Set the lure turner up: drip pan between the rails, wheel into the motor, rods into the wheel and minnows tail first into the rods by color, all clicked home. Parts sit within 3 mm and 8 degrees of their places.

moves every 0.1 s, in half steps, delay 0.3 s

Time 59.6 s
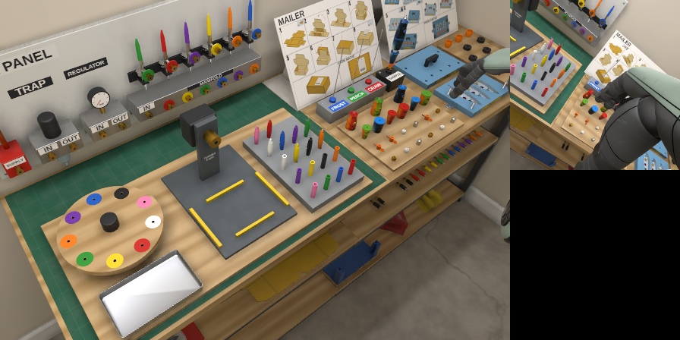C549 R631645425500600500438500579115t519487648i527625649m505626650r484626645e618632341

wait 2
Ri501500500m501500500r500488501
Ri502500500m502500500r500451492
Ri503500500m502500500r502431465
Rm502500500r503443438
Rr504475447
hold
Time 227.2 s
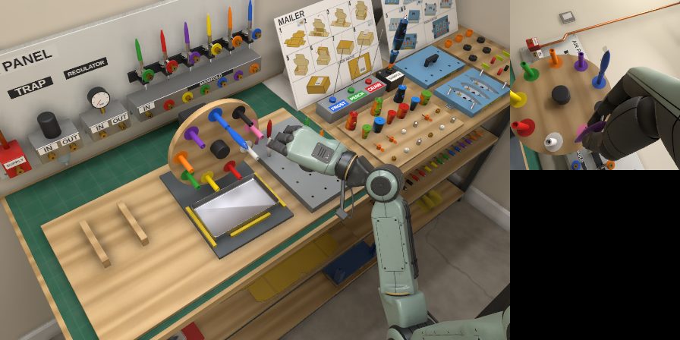C549 R521679423451548573426433494000t519543649i522570650m508554575r486552568e593722326

R429478433534492518500
R423480446531494516500
R423482467525496513500
R431486486518496510500
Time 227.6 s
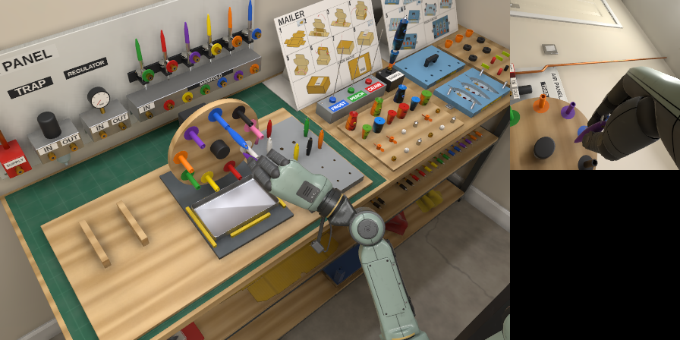C549 R508672404442515580439428469000t519543649i522570650m508554575r486552568e596726306

R453490500509496505500
R478494505504498501500t503511497r500500499
R493498505
hold
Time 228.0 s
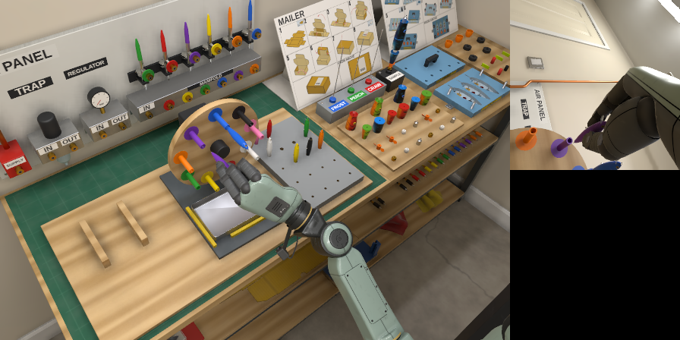C549 R492667398439497579446429455000t519543649i522570650m508554575r486552568e593726306

hold
R497502503
R496502507
R495502509
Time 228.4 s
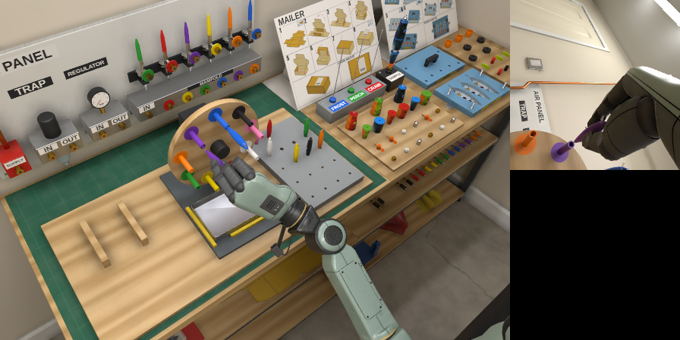C549 R491667399439496579446429454000t520543649i522570650m508554575r486552567e591726308

R494502510
R492500509
R494500508
hold
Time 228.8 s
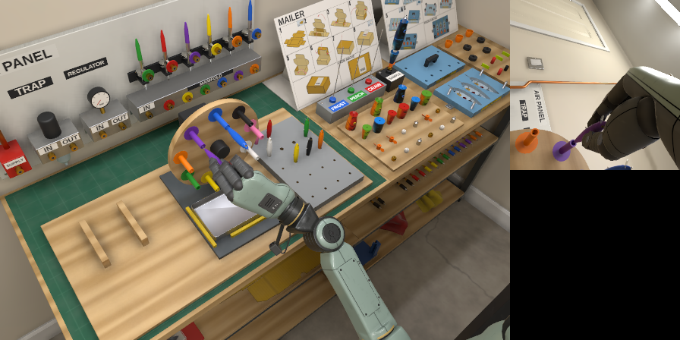C549 R490667400439496579446429454000t520543649i522570650m508554575r486552567e590726309

R499500502500502500500
hold
hold
R502500501t503513496i501489496m500500501r500500501
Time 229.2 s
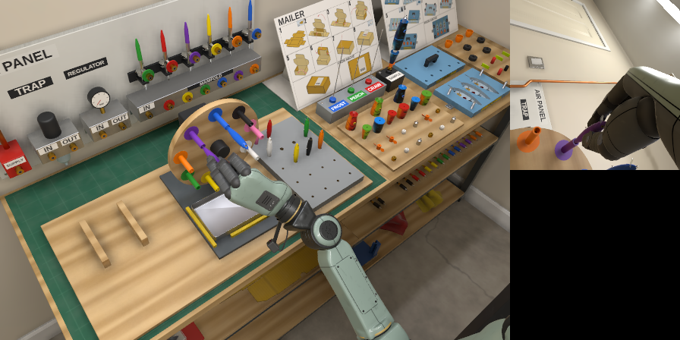C549 R489667402439496579446429454000t520543649i522570650m508554575r486552567e589725311

R499500504t504520493i503482493
R498502506t504523492i503480492
R495502509t504523491i503479492
R491500514i504479492
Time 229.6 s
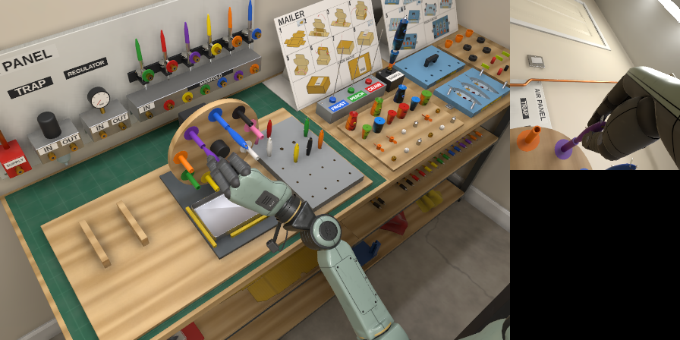C549 R489667402439496579446429455000t520543649i521570650m508554576r486552567e589725311

R489500517m500500499
hold
Rt502522492r500500499
R495504509
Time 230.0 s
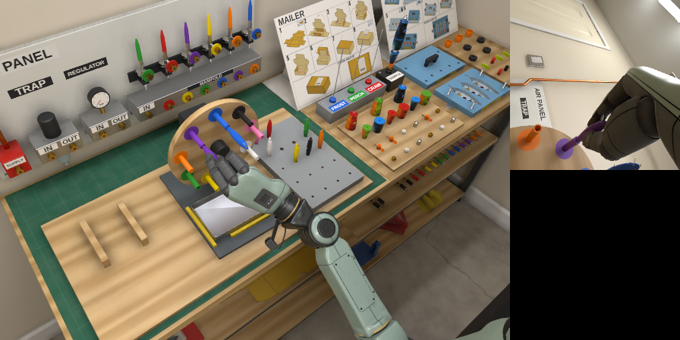C549 R488667403439496579446429454000t520544648i522570650m508554576r486552568e588725312

R500504503
R501502498
R504500495
R504500495
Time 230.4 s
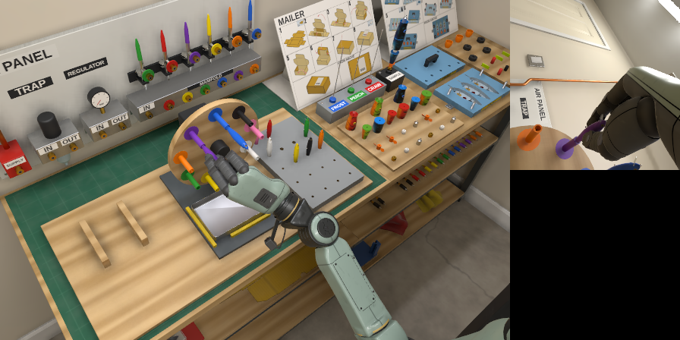C549 R488667403439496579446429454000t520545648i523570650m508554575r486552567e588725312

hold
hold
R503500497t501511496i501489496
Rt500501500i500499500
R506500492t500499500i500501500
